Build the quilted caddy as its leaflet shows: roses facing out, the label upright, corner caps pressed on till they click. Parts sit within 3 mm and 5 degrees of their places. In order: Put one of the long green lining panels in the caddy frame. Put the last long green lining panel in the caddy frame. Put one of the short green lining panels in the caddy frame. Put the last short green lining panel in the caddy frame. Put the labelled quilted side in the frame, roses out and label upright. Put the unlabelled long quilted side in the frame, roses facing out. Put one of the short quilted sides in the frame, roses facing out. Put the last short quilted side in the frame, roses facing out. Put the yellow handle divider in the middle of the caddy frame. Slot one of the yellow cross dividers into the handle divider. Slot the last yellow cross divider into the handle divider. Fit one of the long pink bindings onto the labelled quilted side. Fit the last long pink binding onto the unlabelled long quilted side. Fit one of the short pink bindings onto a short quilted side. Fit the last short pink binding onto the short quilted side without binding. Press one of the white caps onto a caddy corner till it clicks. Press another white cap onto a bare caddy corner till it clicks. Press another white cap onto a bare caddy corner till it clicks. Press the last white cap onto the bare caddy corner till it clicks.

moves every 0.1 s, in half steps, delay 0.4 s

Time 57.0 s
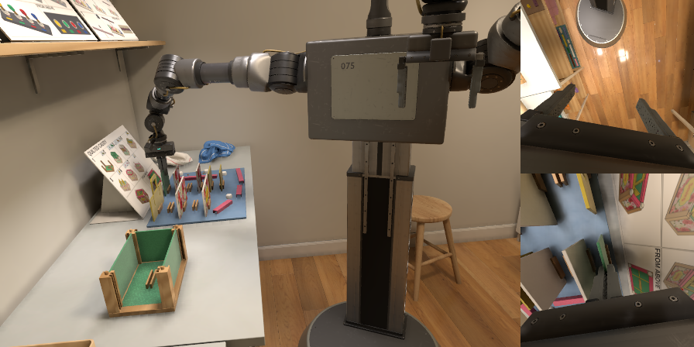C521 R394628604501600500400501495003e427527561 L582542426500600500591500459110e644463413

R499384498
R502384499e505442486
R501398496e510430489
R503420489e510434491
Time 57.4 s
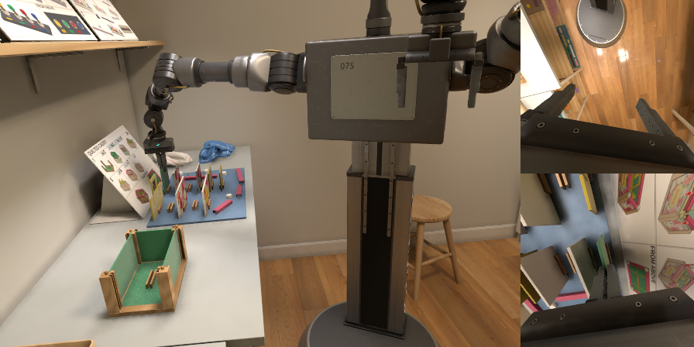C521 R394622604500600500400500495003e426525558 L581542426500600500591500459110e644463413

R507440465500502500500e506436461
R512464430500508500500e501446425
R516478396500514500500e499452395
R520492381501520498500e503464385
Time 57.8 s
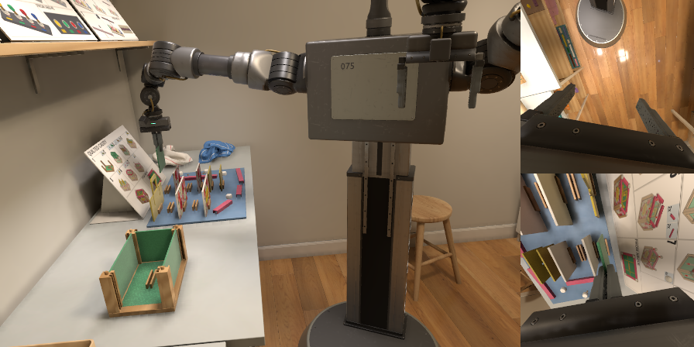C521 R393599603500600500400500495003e427511554 L582542426500600500591500459110e644463413

R521498376499526498500
R521502376499532498500
R521500378500536500500
R520502375500536500500
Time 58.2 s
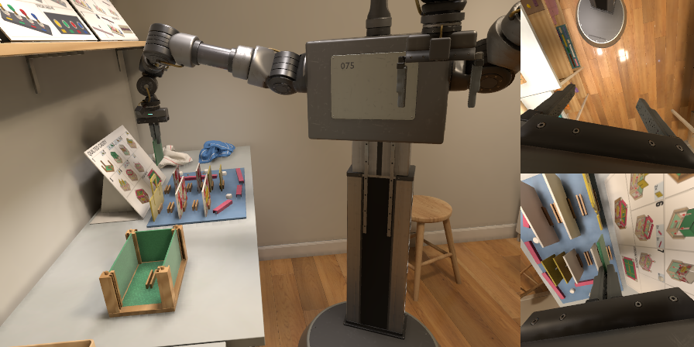C521 R396592589499600500400499501003e428501536 L581542426500600500591500459110e644463413

R520500375500536500500
R520500375499536498500
R521500376498536499500
R519502377498536501500
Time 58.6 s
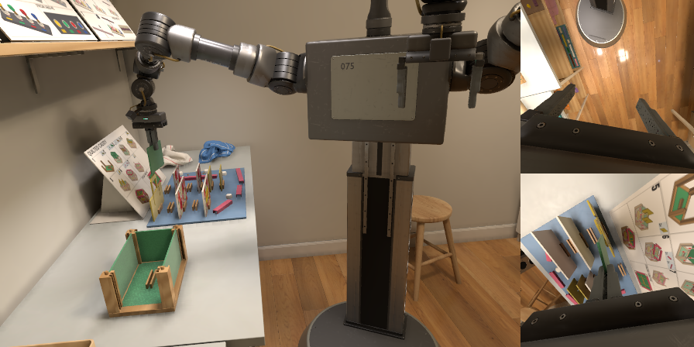C521 R399592568500600500402500520003e430497520 L581542426500600500591500459110e644463413

R519502377498536501500
R519500379500536500500
R522500374500536500500
R520500375500536500500
